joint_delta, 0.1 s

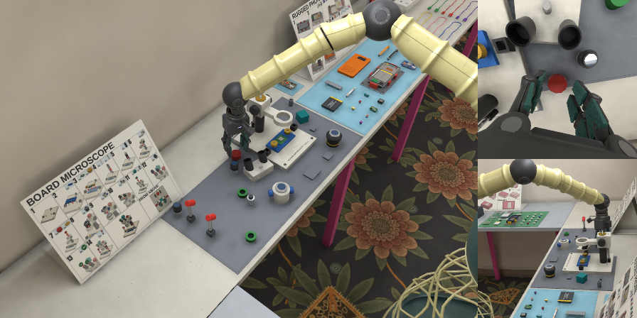R joints 114 28 33 73 -50 -58 -103, 910 -320 56, 0 0 -100, 82 57 0, 50. Torso joints 577. Camera 677 793 1204, 13 -67 -73, -98 -20 0

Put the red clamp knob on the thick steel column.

R498500500499500502500500
